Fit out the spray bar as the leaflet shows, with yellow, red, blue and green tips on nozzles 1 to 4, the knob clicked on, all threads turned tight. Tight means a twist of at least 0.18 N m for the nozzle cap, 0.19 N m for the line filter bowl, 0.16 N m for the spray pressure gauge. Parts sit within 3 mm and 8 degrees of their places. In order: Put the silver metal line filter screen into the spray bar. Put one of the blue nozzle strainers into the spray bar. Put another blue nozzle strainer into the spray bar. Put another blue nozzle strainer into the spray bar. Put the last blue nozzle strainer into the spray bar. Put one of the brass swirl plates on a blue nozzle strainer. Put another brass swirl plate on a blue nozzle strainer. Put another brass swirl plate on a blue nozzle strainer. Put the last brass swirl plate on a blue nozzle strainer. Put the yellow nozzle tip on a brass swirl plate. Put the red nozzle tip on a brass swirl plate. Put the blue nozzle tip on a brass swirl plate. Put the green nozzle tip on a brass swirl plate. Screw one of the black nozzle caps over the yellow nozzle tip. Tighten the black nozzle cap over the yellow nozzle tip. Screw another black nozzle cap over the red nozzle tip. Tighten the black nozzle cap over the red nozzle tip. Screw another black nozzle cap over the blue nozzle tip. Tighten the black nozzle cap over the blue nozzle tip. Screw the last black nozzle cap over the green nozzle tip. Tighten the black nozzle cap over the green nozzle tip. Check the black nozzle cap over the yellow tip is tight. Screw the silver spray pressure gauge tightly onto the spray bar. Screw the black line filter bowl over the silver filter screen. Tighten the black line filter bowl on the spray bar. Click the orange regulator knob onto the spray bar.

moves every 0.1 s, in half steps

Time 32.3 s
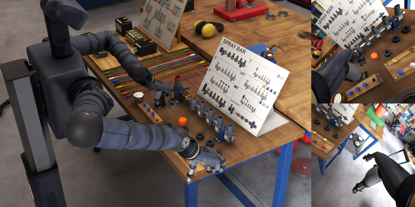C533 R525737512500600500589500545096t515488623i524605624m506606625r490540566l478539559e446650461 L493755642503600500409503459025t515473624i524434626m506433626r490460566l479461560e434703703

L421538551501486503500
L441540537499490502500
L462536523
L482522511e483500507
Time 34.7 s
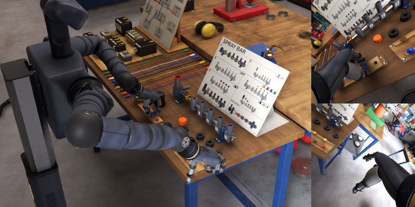C533 R525737512500600500589500545096t515488623i524605624m506606625r490540566l478539559e446650461 L481769650502600501411502454017t515469624i524437626m506437626r490460566l479461560e420710709

Lt500496500i500506500m500506500
Lt500496500i500506500m500506500
Lt500496500i500507500m500506500
Lt500495500i500507499m500506499
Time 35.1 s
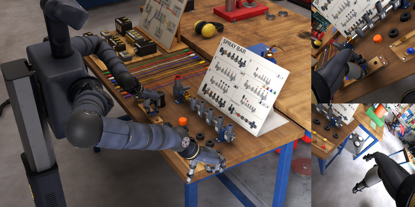C533 R525737512500600500589500545096t515488623i524605624m506606625r490540566l478539559e446650461 L481769650502600500411502454006t515466625i524444626m506444626r490460566l479461560e420710709

Lt500497499i499502499m500502499
Lt501493498i499502499m500502498r500500497l500500498
Lt501493497i499501499
Li499502499r500500497l501500497
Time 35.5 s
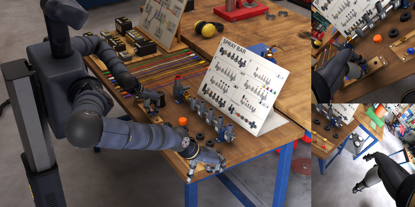C533 R525737512500600500589500545096t515488623i524605624m506606625r490540566l478539559e446650461 L481769650502600501411502454004t515464624i524445626m506444626r490460564l479461558e420710709

Lt500495498r500500497
Li499503499r500500497l501500498
hold
Lm500503499r500499498l500499498
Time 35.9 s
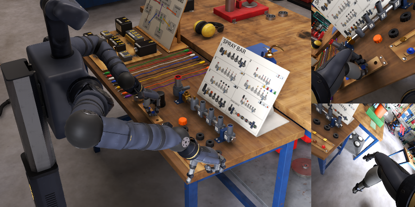C533 R525737512500600500589500545096t515488623i524605624m506606625r490540566l478539559e446650461 L481769650502600501411502454004t515464624i524445626m506444625r490460561l479461556e420710709

L500496500502502501500
L500478500502508501500
L503460499500514500500
L518456491498518499500r500499499l500499499e508466507
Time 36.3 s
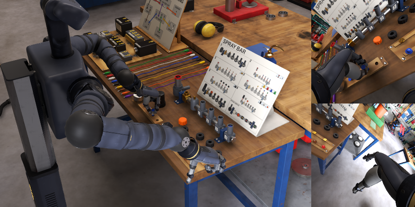C533 R525737512500600500589500545096t515488623i524605624m506606625r490540566l478539559e446650461 L482765649502600501409502459004t515464624i524445626m506444626r490460560l479460554e419707710

L536464481500518500500
L564466469500518500500
L584466459500518500500
L594466454500518500500e572480461
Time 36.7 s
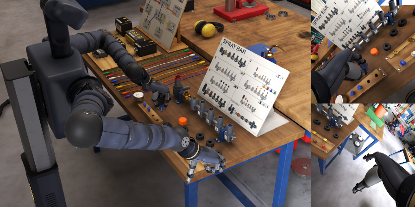C533 R525737512500600500589500545096t515488623i524605624m506606625r490540566l478539559e446650461 L494757643502600501404502472004t515464624i524445626m506444626r490459559l479459553e429703707

L597468453500516500500e572480457
L597470453500516500500e569480452
L597474451499518497500e564482450
L597476451499518497500e561482445
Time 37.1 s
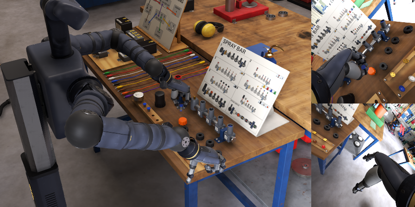C533 R525737512500600500589500545096t515488623i524605624m506606625r490540566l478539559e446650461 L515751633501600501401501485004t515464624i524446626m506444626r490459559l479459553e444698696

L598478453500518500500
L598480453501518498500
L597482453499518497500
L595486452499518497500
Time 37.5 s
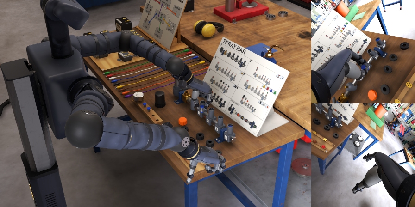C533 R525737512500600500589500545096t515488623i524605624m506606625r490540566l478539559e446650461 L537747623501600500400501498004t515464624i524446626m506444626r490459559l479459553e457695682

L591492457499516497500
L568504468
L540512482501502498500
L517510493
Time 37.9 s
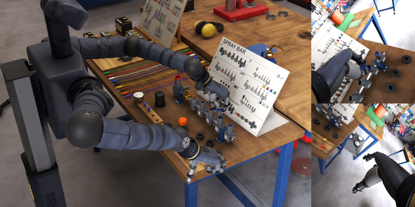C533 R525737512500600500589500545096t515488623i524605624m506606625r490540566l478539559e446650461 L552747615501600500400501506004t515464624i524446626m506444626r490459559l479459553e464695669

L504504499
hold
hold
hold
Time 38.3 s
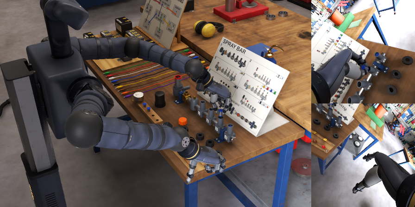C533 R525737512500600500589500545096t515488623i524605624m506606625r490540566l478539559e446650461 L552747615502600500400502506004t515464624i524446626m506444626r490459559l479459553e464696668

L502508501e500496500
L502518501
L501520503
L499518502t500496499i500502499
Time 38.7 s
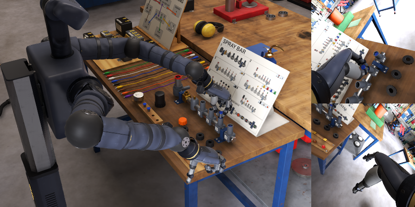C533 R525737512500600500589500545096t515488623i524605624m506606625r490540566l478539559e446649461 L553750615502600500400502506004t515464624i524446626m506444626r490459559l479459553e464696667

L500512500t500499500i500501500m500501500
Lt500501500i500499500m500499500
Lt500502500i500497500m500497500
Lt500503500i500495500m500496500
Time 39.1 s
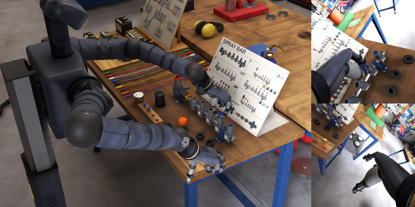C533 R525737512500600500589500545096t515488623i524605624m506606625r490540566l478539559e446649461 L553751615502600500400502505006t515466624i524446625m506444625r490459559l479459553e464697667

Lt500504499i500494500m500495500
Lt500505500i500489501m500491501r500500502l500500502
Lt500502500i500493500m500490501r500501505l500500503
Li500497500m500493500l500502505
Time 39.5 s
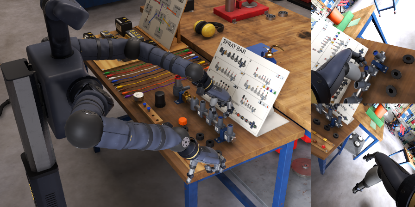C533 R525737512500600500589500545096t515488623i524605624m506606625r490540566l478539559e446650461 L553752615502600500400502505021t515471624i524436625m506435626r490459561l478459555e464697667

Lm500500499r500501504l500502503
Lm500502500l500501503
hold
hold
L492484504500494500500t500503500i500498500m500498500r500500501
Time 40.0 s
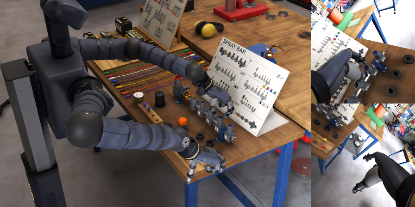C533 R525737512500600500589500545096t515488623i524605624m506606625r490540566l478539559e446649461 L553752615502600500400502505020t515471624i524436625m506435625r491460565l478461559e464697667

L482470511500486500500
L455472527500482500500i500498500
L428484543500482500500
L412496552499482502500e458496579
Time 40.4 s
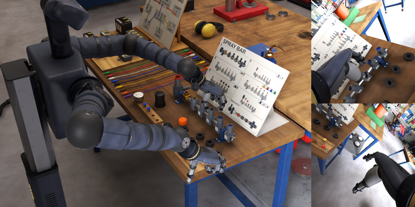C533 R525737511500600500589500545096t515488623i524605624m506606625r490540566l478539559e446649461 L544747620502600500400503494025t515473624i524433625m506433625r491460566l478461560e460695676

L407506557499482502500e453498577
L404512558499482502500
L403516555501482503500
L403518555501482503500
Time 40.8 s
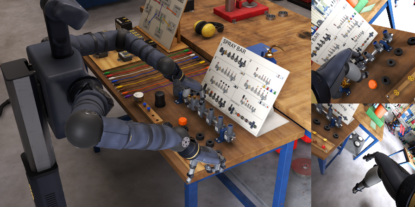C533 R525737512500600500589500545096t515488623i524605624m506606625r490540566l478539559e446649461 L523748632502600500402502480025t515474624i524433625m506433625r491460566l478461560e449696692

L403520555499482502500e437508559
L404522558499484502500
L405524556501484503500
L403528555501482503500
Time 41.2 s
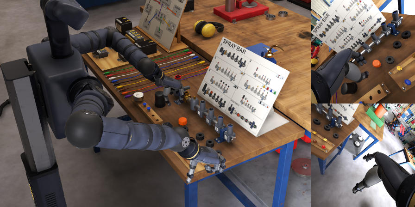C533 R525737512500600500589500545096t515488623i524605624m506606625r490540566l478539559e446650461 L503753644502600500405502468025t515474624i524433625m506433625r491460566l478461560e434699704

L405530554499482502500e421510545
L408532553499482502500e421508539
L413534550501484503500e421512532
L431534540502490501500e433510523
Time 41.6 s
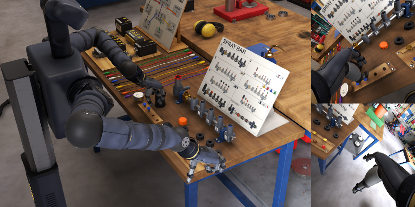C533 R525737512500600500589500545096t515488623i524605624m506606625r490540566l478539559e446650461 L485758654502600500410502457025t515474624i524433625m506433625r491460566l478461560e417702713

L453530526
L476518513
L492506504499500502500
hold
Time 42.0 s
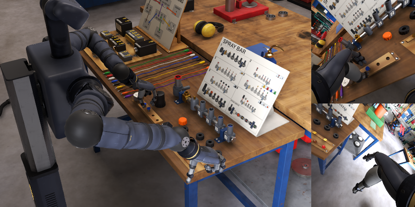C533 R525737512500600500589500545096t515488623i524605624m506606625r490540566l478539559e446649461 L476763659502600501411502454025t515474624i524433625m506433625r491460566l478461560e409702715

hold
hold
L500512500
L500524500
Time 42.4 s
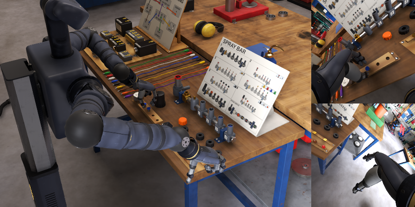C533 R525737512500600500589500545096t515488623i524605624m506606625r490540566l478539559e446649461 L476764659502600501411502454025t515474624i524433625m506433625r491460566l478461560e410703715

L500528500
L500526500
L500516500
hold
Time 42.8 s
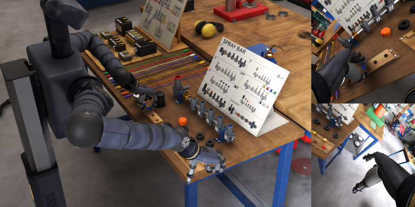C533 R525737512500600500589500545096t515488623i524605624m506606625r490540566l478539559e446649461 L476769659501600501411501454025t515474624i524433625m506433625r491460566l478461560e409706714

hold
Lt500496500i500504500m500504500
Li500505500m500505500
Lt500496500i500505500m500505500
Lt500496500i500505500m500505500
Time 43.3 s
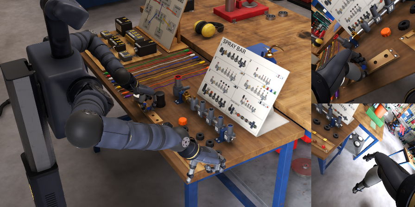C533 R525737512500600500589500545096t515488623i524605624m506606625r490540566l478539559e446649461 L476769659501600501411502454017t515470624i524438625m506438625r491460566l478461560e409706714

Li500505500m500505500
Lt500497500i500505500m500505500
Lt500497500i500505500m500505500
Lt500496500i500505500m500505500
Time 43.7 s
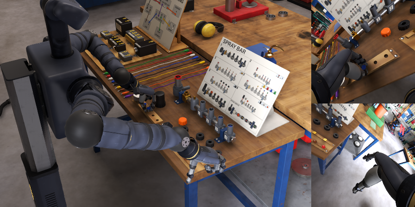C533 R525737512500600500589500545096t515488623i524605624m506606625r490540566l478539559e446649461 L476769659501600501411502454008t515466624i524444626m506444626r491460566l478461560e409706714

Lt500501500m500503500
Lt501496499i499502499m500502499r500500499l501500499
Lt501494498i499502498m500502498r500500497l501500497
Lt501492498i499503499m500503498
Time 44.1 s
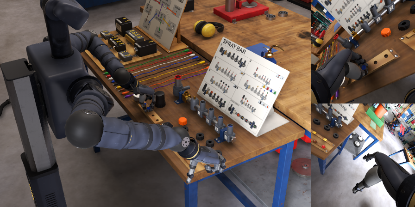C533 R525737512500600500589500545096t515488623i524605624m506606625r490540566l478539559e446649461 L476769659501600501411502454006t515466624i524445625m506445625r491460565l479461558e409706714

Lr500500497l500500497
Li499504499r500500497
Lt500495499i499505498l500499498
L500496500r499499498l500499498
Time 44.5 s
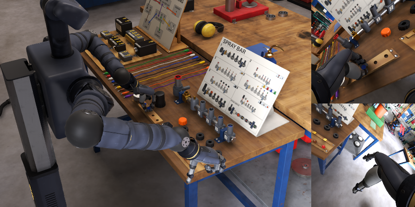C533 R525737512500600500589500545096t515488623i524605624m506606625r490540566l478539559e446649461 L476769659501600501411502454005t515465624i524445626m506445625r491460561l479460555e409706714

L500480500
L503462499
L515458493500508500500i499503499r500499499e516472503
L532462486500516500500e525472500
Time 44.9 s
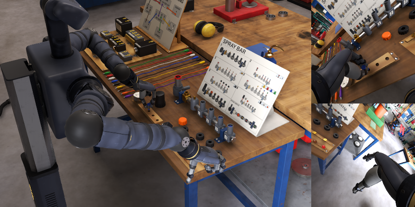C533 R525737512500600500589500545096t515488623i524605624m506606625r490540566l478539559e446649461 L478763658502600501410502456004t515465624i524446625m506446625r490459560l478460554e411702714

L559464476500520500500
L581466467500520500500
L591468462500520500500
L594468460500520500500
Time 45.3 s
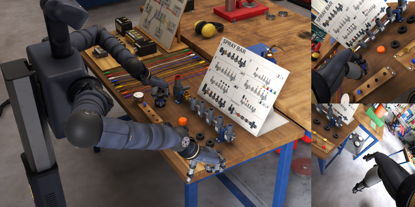C533 R525737512500600500589500545096t515488623i524605624m506606625r490540566l478539559e446649461 L494756652501600501405502470004t515465624i523446625m506446625r490459559l478460554e423699711

L595470458500520500500e571480465
L595472458501520498500e567478464
L594476460501520498500e565480459
L594478460500520500500
